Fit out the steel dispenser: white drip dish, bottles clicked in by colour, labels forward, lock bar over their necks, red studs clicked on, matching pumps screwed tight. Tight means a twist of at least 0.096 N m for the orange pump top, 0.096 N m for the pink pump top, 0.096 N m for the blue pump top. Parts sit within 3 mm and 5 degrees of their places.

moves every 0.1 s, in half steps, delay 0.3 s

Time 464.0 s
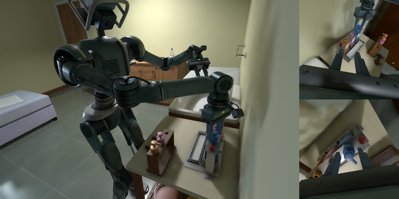C525 R556596371501600497418499443046e481542364 L569566449504553416400501496030e527566552

R474482480485470487500
R472484482486470485500
R474484483489470485500
R475484482489470485500
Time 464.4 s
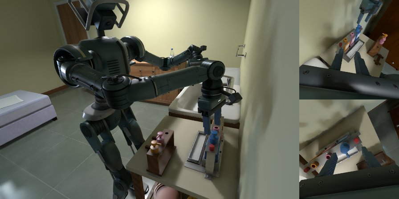C525 R552588368510599489431499427075e472541354 L569566449504553416400501496030e527566552

R474482483489470483500
R474484483491470481500
R474484483492470483500
R475484485492468483500
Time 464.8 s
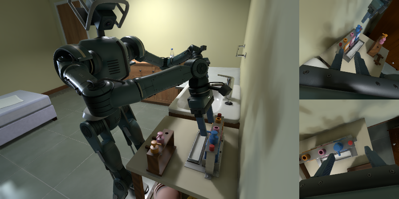C525 R547585364523596484447499415080e464541347 L569566449504553416400501496030e527566552

R474484486494468481500
R474484486497470481500
R474482486498470480500
R474484489498470480500
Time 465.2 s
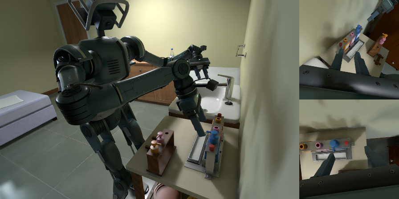C525 R541581361539591485469498405080e451541340 L569566449504553416400501496030e527566552

R474484489498470480500
R472484487501470480500
R472482487501468480500
R472482490501468480500
